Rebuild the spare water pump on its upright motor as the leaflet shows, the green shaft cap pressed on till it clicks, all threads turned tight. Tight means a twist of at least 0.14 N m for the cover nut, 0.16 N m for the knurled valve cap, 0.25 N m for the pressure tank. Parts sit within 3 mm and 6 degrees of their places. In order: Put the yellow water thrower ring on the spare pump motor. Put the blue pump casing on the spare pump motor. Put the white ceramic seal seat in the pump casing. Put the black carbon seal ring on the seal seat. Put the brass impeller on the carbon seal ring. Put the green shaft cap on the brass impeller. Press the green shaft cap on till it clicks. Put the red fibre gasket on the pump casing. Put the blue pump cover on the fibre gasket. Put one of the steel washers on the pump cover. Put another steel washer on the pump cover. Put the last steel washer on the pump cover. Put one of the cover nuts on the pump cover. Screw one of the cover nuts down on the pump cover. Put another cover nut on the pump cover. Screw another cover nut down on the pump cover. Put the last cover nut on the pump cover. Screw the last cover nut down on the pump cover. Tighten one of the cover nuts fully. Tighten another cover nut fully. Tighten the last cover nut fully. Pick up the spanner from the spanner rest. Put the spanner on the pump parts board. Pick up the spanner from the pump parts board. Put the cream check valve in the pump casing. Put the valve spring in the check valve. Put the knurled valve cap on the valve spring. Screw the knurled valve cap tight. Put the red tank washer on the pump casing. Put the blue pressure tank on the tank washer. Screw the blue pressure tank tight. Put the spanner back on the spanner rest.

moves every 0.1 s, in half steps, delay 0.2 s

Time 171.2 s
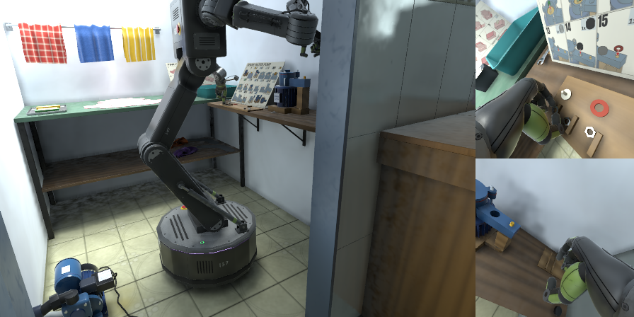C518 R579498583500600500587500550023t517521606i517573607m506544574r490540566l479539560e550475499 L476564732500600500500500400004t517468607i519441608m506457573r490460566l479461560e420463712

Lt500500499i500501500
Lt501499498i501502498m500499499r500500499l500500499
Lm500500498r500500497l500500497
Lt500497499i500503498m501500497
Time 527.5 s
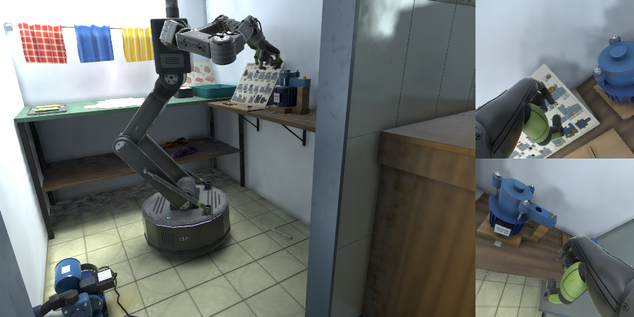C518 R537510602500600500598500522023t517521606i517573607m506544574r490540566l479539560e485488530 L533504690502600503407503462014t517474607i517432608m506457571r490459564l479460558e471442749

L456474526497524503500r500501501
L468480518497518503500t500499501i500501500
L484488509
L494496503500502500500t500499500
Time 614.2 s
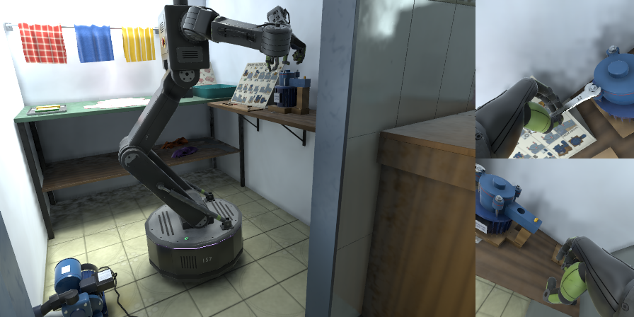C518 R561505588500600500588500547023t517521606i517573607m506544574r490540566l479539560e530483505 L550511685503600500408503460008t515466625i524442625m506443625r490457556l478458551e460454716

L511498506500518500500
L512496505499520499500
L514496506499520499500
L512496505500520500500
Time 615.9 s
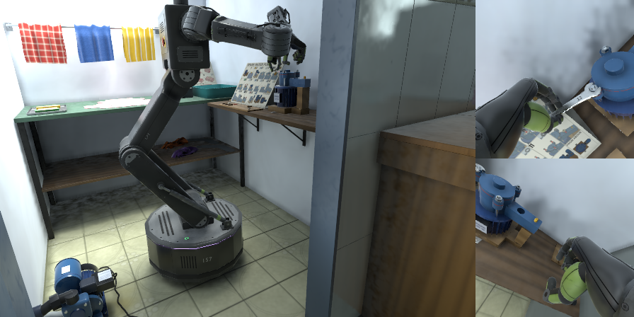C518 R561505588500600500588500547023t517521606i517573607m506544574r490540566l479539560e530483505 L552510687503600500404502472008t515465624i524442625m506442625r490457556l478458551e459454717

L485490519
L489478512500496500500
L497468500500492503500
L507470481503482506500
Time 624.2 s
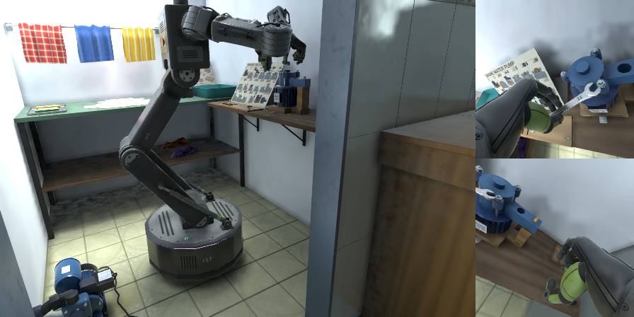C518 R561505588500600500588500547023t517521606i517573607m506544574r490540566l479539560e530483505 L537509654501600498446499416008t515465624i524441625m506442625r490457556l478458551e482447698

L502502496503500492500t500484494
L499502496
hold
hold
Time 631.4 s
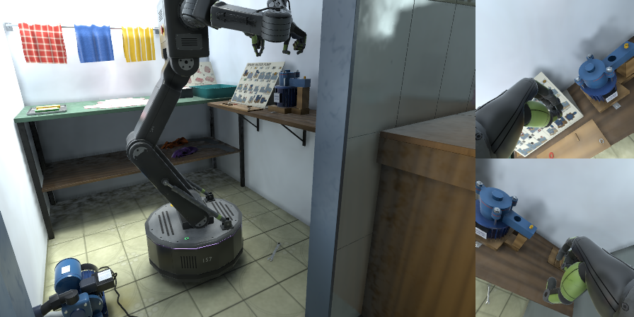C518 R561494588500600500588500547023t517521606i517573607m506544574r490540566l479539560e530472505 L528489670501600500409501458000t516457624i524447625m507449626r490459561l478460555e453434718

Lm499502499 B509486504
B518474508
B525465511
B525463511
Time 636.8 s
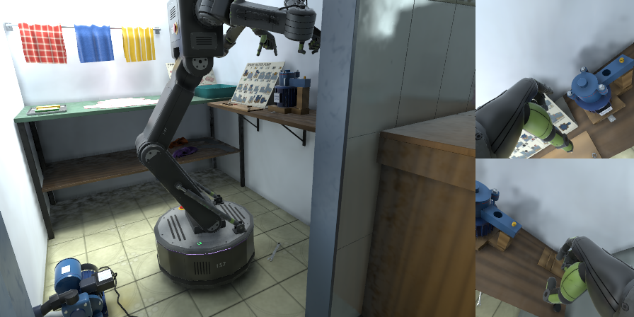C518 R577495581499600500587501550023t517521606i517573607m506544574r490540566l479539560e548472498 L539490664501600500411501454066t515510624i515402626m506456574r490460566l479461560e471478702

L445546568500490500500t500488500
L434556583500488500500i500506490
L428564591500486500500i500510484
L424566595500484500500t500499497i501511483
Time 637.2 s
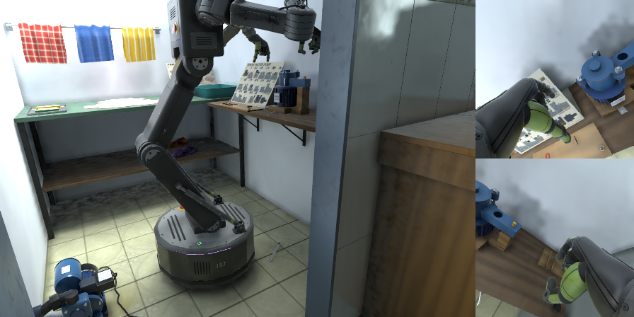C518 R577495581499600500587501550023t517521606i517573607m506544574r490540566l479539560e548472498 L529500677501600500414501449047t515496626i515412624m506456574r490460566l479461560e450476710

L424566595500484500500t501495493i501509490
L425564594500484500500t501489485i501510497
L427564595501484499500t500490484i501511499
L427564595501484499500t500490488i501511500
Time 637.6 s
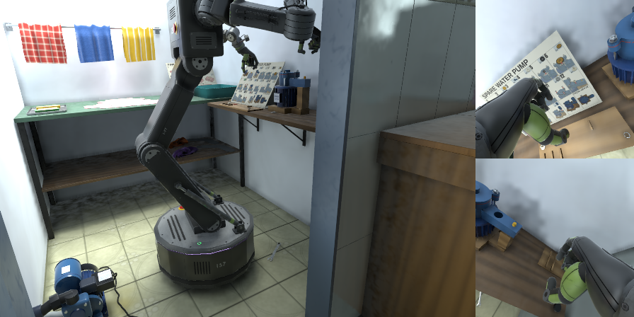C518 R576494582500600500587501550023t517521606i517573607m506544574r490540566l479539560e548472498 L513514698500600500421500439034t516490618i516426608m506456574r490460566l479461560e422464712

L425566594500486500500t501491495i501505500
L425564594500486500500t501490498i500504500
L427564595501484499500t501490500i500502500
L428562591501484499500t501492500
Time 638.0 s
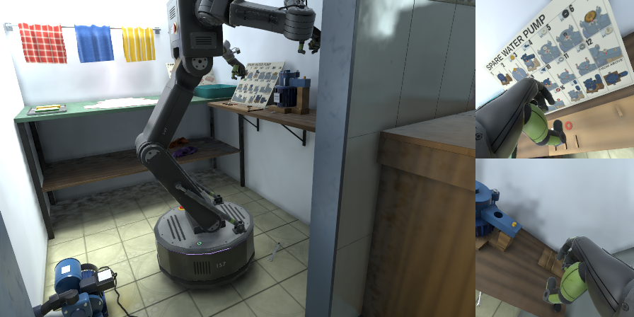C518 R577495582500600500587501550023t517521606i517573607m506544574r490540566l479539560e548472498 L496531721500600500429500430015t517476606i517435608m506456574r490460566l479461560e410448709

L433560581500486500500t500502500i500503499
L452560557501492501500t500498498i501507497m500500498r500499499l500500498
L471560534503494500500t500499500i500501500m501500500r500500501l500500499
L486554515m500500501r500500501l500499500
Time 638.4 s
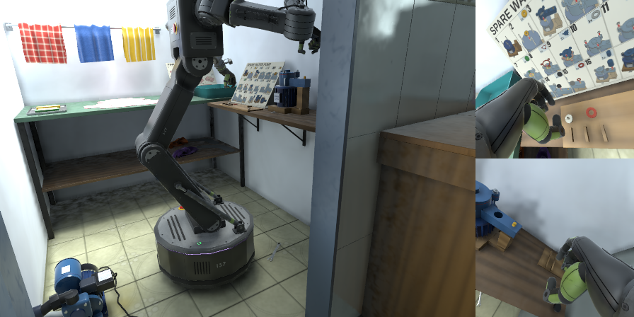C518 R576494582500600500587501550023t517521606i517573607m506544574r490540566l479539560e548472498 L485543736500600499435500424011t517473606i518438607m506456574r490460565l479461560e410446709

L496542504t501498500i500499500m500500501r500500501l500500501
L500524497500500500500i500498500
Lt500499500i500499500
hold
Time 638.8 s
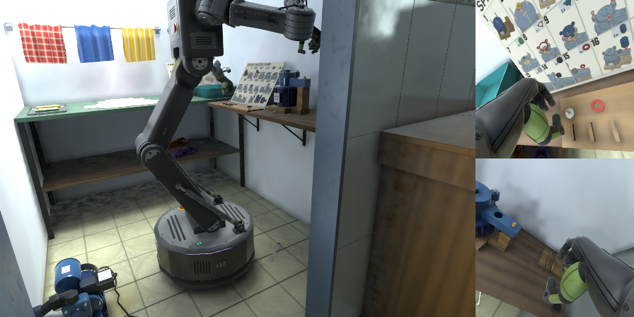C518 R577495582500600500587501550023t517521606i517573607m506544574r490540566l479539560e548472498 L483553738500600500436500423007t518469606i518438607m506456574r490460566l479461560e411452710

hold
hold
hold
L502496496
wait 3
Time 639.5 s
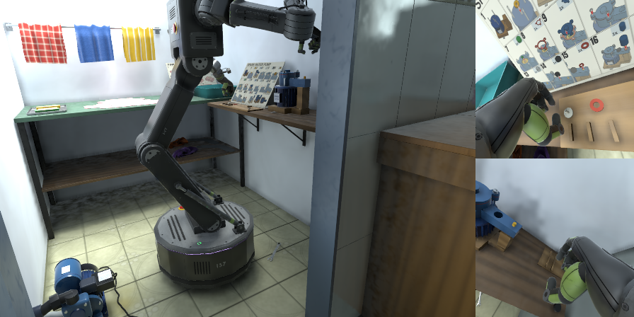C518 R576495582500600500587501550023t517521606i517573607m506544574r490540566l479539560e548472498 L483553737500600500436500423007t517469607i518437608m506456574r490460566l479461560e411453710

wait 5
Re499500499 Le495506497
hold
L500496497
hold
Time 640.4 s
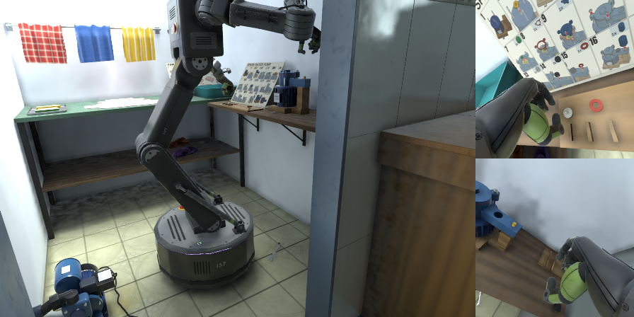C518 R577495582500600500587501550023t517521606i517573607m506544574r490540566l479539560e548472498 L483553737500600500436500423007t517469607i518437608m506456574r490460566l479461560e411453709

hold
hold
Le500502500
Le500502500
Le500502500
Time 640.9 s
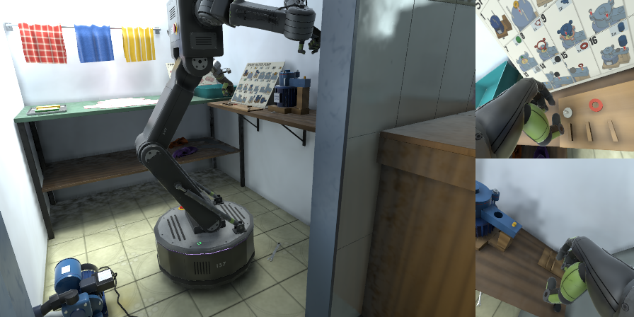C518 R577495582500600500587501550023t517521606i517573607m506544574r490540566l479539560e548472498 L483553737500600500436500423007t517469607i518437608m506456574r490460566l479461560e411453709

Le500500500
L499498496
hold
Le500502500
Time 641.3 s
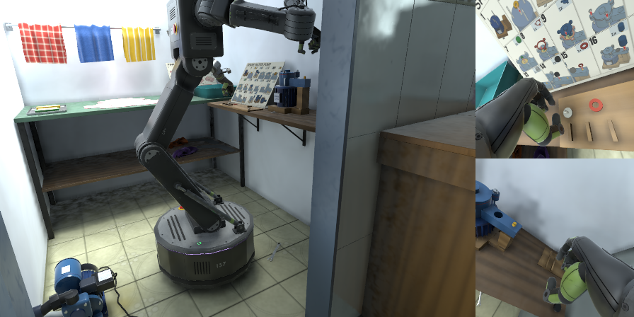C518 R576494582500600500587501550023t517521606i517573607m506544574r490540566l479539560e548472498 L483553737500600500436500423007t517469607i518437608m506456574r490460566l479461560e411453709

Le500502500
Le500500500
Le503500500
Le503500500
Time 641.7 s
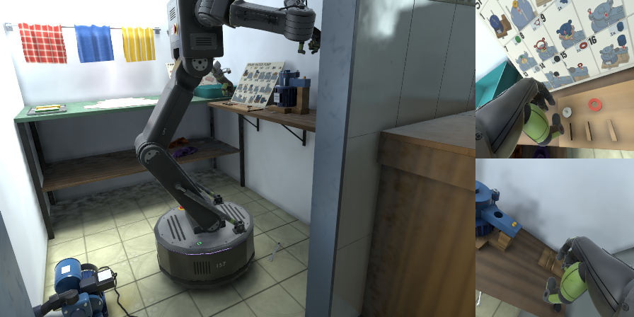C518 R576494582499600500587501550023t517521606i517573607m506544574r490540566l479539560e548472498 L483553737500600500436500423007t517469607i518437608m506456574r490460566l479461560e411454709

Le500502500
hold
hold
L501514499
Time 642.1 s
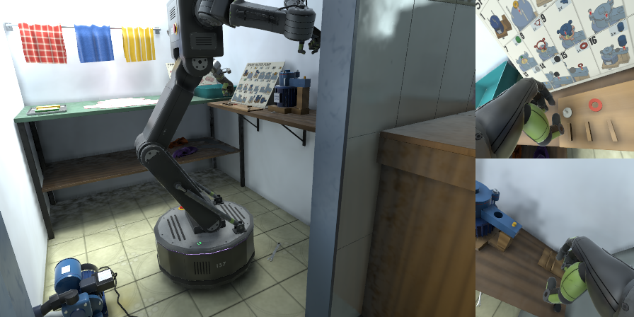C518 R576495582499600499587501550023t517521606i517573607m506544574r490540566l479539560e548472498 L483553737500600500436500423007t517469607i518437608m506456574r490460566l479461560e411454709

L504532499
L504542496
L503538497
L503530497
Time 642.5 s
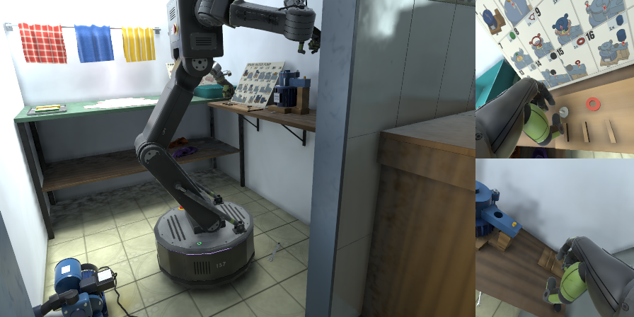C518 R576495582500600500587501550023t517521606i517573607m506544574r490540566l479539560e548472498 L484559737500600500436500423007t517469607i518437608m506456574r490460566l479461560e413458710

L500518497
hold
hold
hold
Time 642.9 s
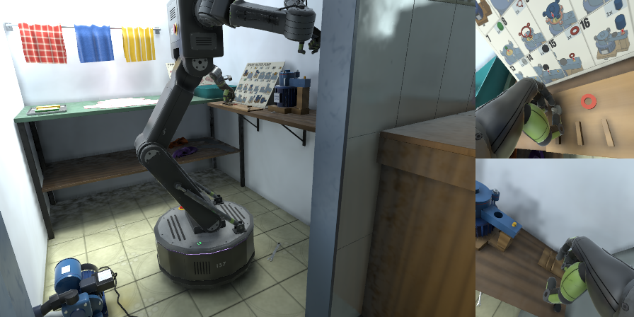C518 R576495582500600500587501550023t517521606i517573607m506544574r490540566l479539560e548472498 L484564737500600500436500423007t517469607i518437608m506456574r490460566l479461560e415461710

Lt500495500i500505500
hold
Li500505500
Lt500498500i501505500
Li501505500
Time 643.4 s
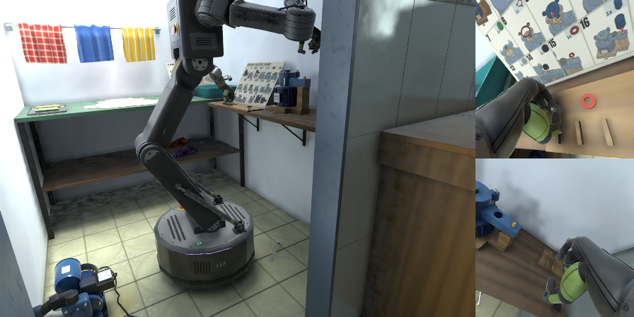C518 R577495582500600500587501550023t517521606i517573607m506544574r490540566l479539560e548472498 L484564737500600500436500423001t517465607i518441608m506457574r490460566l479461560e415461710

Lt500504500i501505500
Lt500502499i500501499
Lt500499498i500501498m500500499r500500498l500500499
Lt500497499i500502499m500500497r500500497l500500497
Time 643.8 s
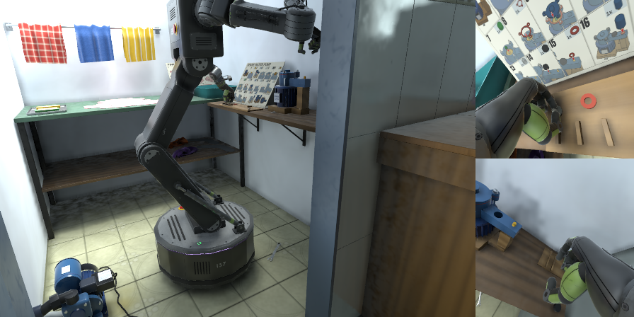C518 R576495582500600500587501550023t517521606i517573607m506544574r490540566l479539560e548472498 L484564737500600500436500423000t517467607i519446608m506457574r490460566l479461560e415461710

hold
Lm500500497r500500497
L500498497t500497499m500500497l501499498
Li500502499r500499498
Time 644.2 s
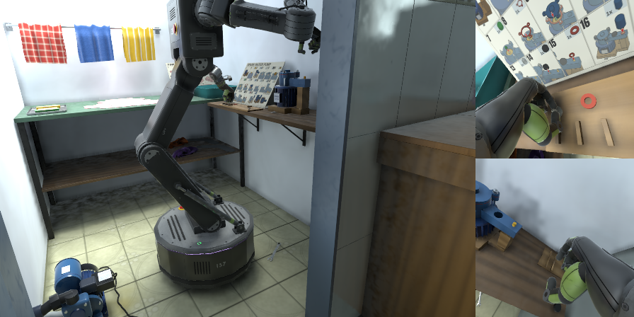C518 R576495582500600500587501550023t517521606i517573607m506544574r490540566l479539560e548472498 L484564737500600500436500423000t517465606i519447608m506456571r490460563l478461557e415461710

L499494499
L499486499l500500499
L499476499
L500468497
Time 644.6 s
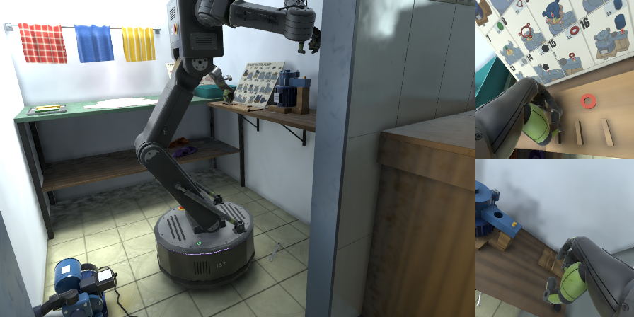C518 R576495582500600500587501550023t517521606i517573607m506544574r490540566l479539560e548472498 L484563737500600500436500423000t517465606i519447608m506456569r491459561l479460555e415460710

L500472497
hold
L499496499
hold
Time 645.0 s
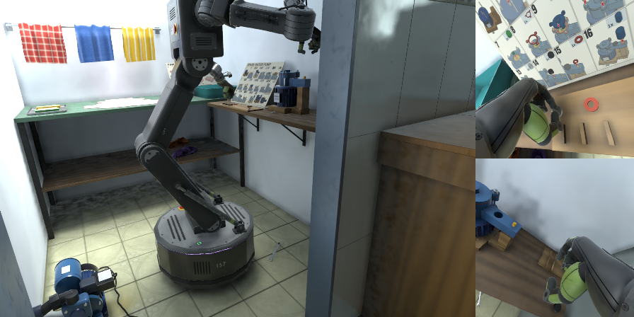C518 R576494582500600500587501550023t517521606i517573607m506544574r490540566l479539560e548472498 L485558737500600500436500423000t517464606i519447608m506456569r491459561l479460555e413458710

hold
L500476497
L502454493
L512438484500506500500
L527432473500514500500
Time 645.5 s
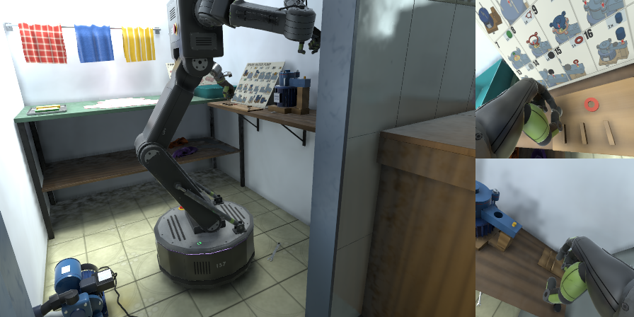C518 R577495582499600499587501550023t517521606i517573607m506544574r490540566l479539560e548472498 L485556737500600500436500423000t517464606i519447608m506456569r491459561l479460555e411455710

L539426465500520500500
L545422460500522500500
L548422455500522500500
L548424452499522501500
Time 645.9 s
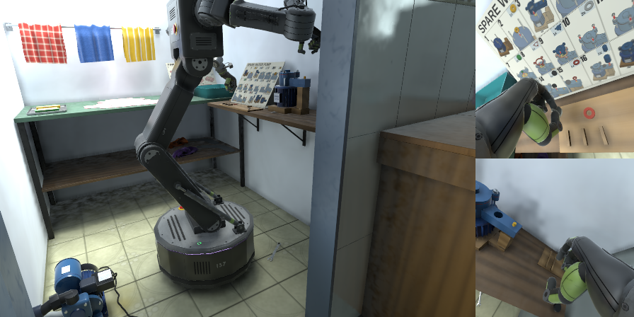C518 R576495582500600500587501550023t517521606i517573607m506544574r490540566l479539560e548472498 L491541731500600500428500431000t517464606i519447608m506456569r491459561l479460555e409450709

L551430449499524501500
L554438444499524499500
L557444438499518499500
L558452432500514500500
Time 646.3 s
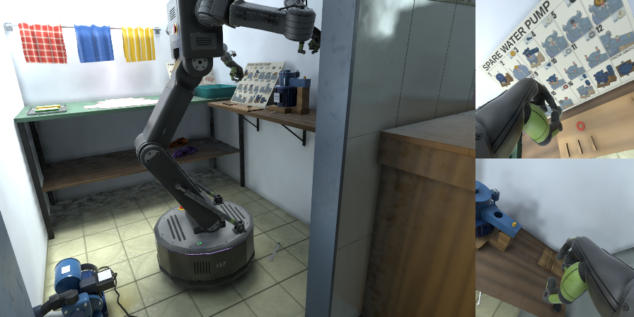C518 R576495582500600500587501550023t517521606i517573607m506544574r490540566l479539560e548472498 L502526721500600500417500444000t517464606i519447608m506456569r491459561l479460555e410450709

L558460430500514500500
L559466428500514500500
L561472427500514500500
L562474426500512500500e576544510
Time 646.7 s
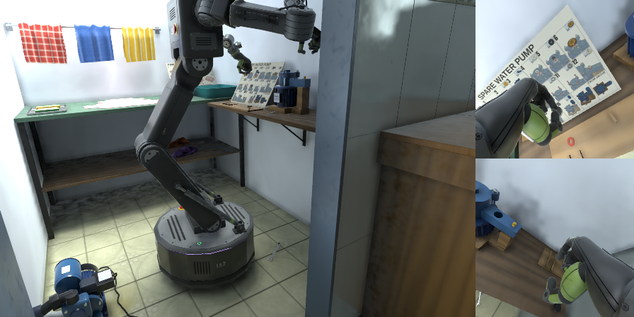C518 R577495582500600500587501550023t517521606i517573607m506544574r490540566l479539560e548472498 L514516707500600500411500454000t517464606i519447608m506456569r491459561l479460555e419459712

L561474424500512500500e583538506
L561472424500514500500
L560474423500514500500
L561474424500512500500
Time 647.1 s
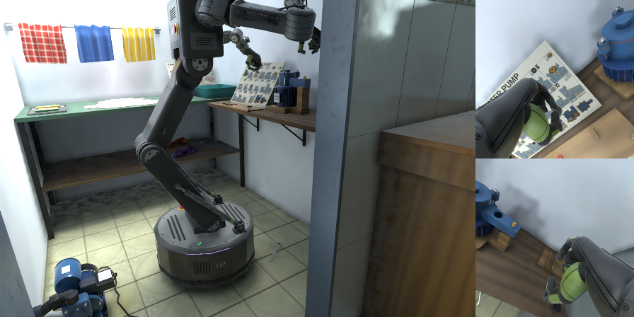C518 R577495582500600499587501550023t517521606i517573607m506544574r490540566l479539560e548472498 L528511691500600500407500462000t517464606i519447608m506456569r491459561l479460555e436468713

L559474425500512500500
L559474425500514500500
L559472425499514499500t501498500i501503498
L559474425499512499500e591502470
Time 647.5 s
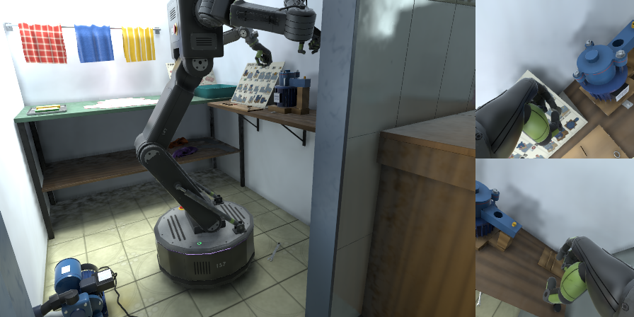C518 R577495581500600500587501550023t517521606i517573607m506544574r490540566l479539560e548472498 L541506676500600500404500472000t517464606i519447608m506456569r491459561l479460555e456473710

L561478427501512499500e587500465
L561484430501512499500e583500461
L556494434500510500500e573502459
L554502441500508500500e566504457
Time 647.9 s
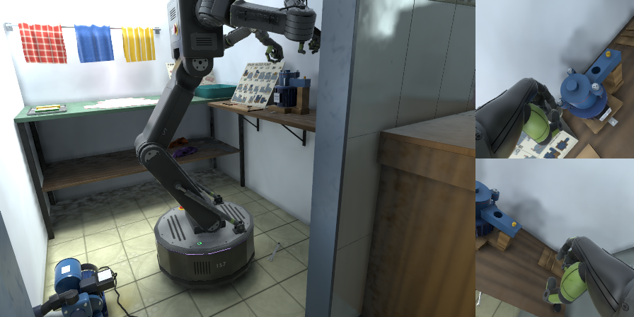C518 R577494581500600500587501550023t517521606i517573607m506544574r490540566l479539560e548472498 L554501660500600500402500481000t518465606i519447608m506456569r491459561l479460555e475474702

L554506444499506499500e559502458
L554510444499506499500e556504455
L553512445500506497500
L550516448500506497500
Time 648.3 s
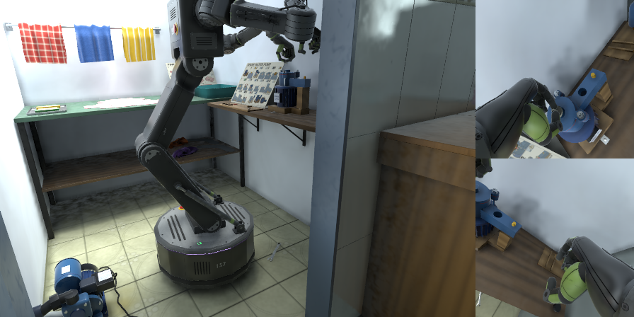C518 R577495581499600500587501550023t517521606i517573607m506544574r490540566l479539560e548472498 L568502645499600500401499487000t518465606i519447608m506456569r491459561l479460555e489474693

L536528462
L520538480500504500500
L505542493500502500500
L500538500
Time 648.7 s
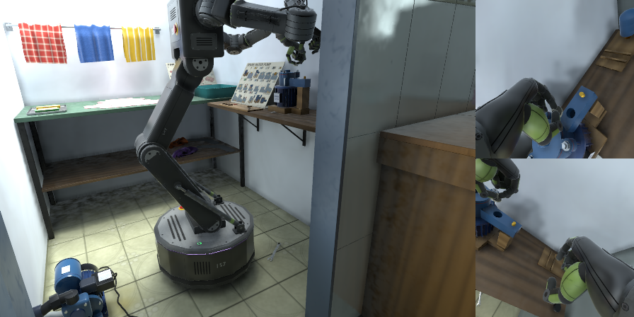C518 R577495581499600500587501550023t517521606i517573607m506544574r490540566l479539560e548472498 L576507637500600500400500490000t518465606i519447608m506456569r491459561l479460555e495477685

L497524503
hold
hold
hold
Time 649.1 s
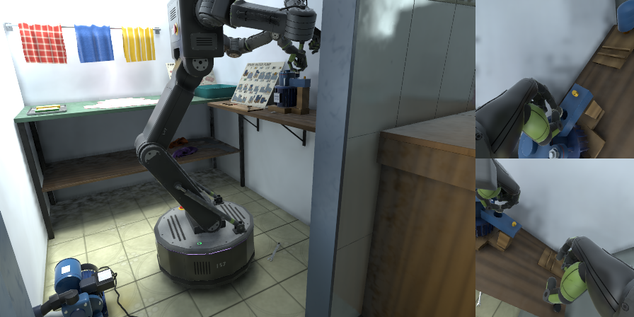C518 R577495581499600500587501550023t517521606i517573607m506544574r490540566l479539560e548472498 L577514637500600500400500491000t518465606i519447608m506456569r491459561l479460555e495480684

hold
hold
L496498504
hold
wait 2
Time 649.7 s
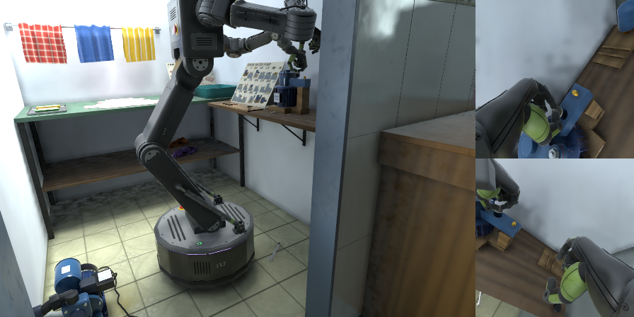C518 R577495581499600500587501550023t517521606i517573607m506544574r490540566l479539560e548472498 L577514637500600500400500491000t518465606i519447608m506456569r491459561l479460555e494480685

L497508503
L498518504
L498524504
L499520501
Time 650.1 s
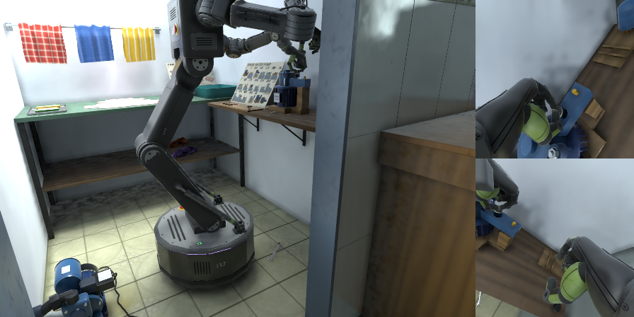C518 R577495581499600500587501550023t517521606i517573607m506544574r490540566l479539560e548472498 L577517637500600500400500491000t518465606i519447608m506456569r491459561l479460555e494481685

L497512500
L497502500
hold
hold
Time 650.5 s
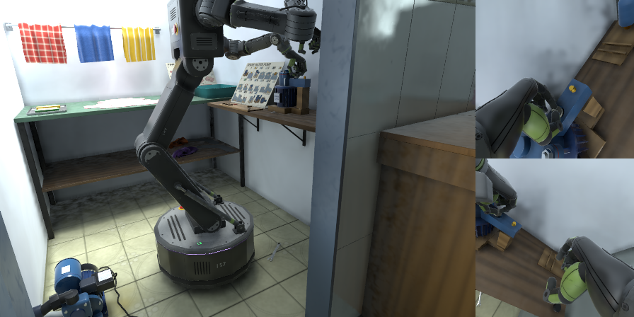C518 R577495581499600500587501550023t517521606i517573607m506544574r490540566l479539560e548472498 L577519637500600500400500491000t518465606i519447608m506456569r491459561l479460555e493482684

L499500501
L500502500
L500502500
hold
L497500500
L496502501
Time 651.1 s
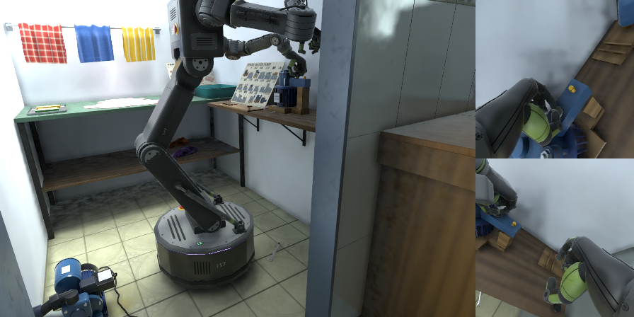C518 R577495581499600500587501550023t517521606i517573607m506544574r490540566l479539560e548472498 L577520637500600500400500491000t518465606i519447608m506456569r491459561l479460555e493482684

hold
L497500500
L499500499
hold
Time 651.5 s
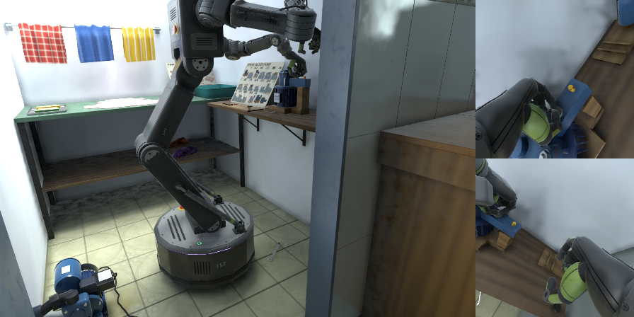C518 R577495581499600500587501550023t517521606i517573607m506544574r490540566l479539560e548472498 L577521637500600500400500491000t518465606i519447608m506456569r491459561l479460555e493483684

L499500501
L497502503
L496504501
L496506501
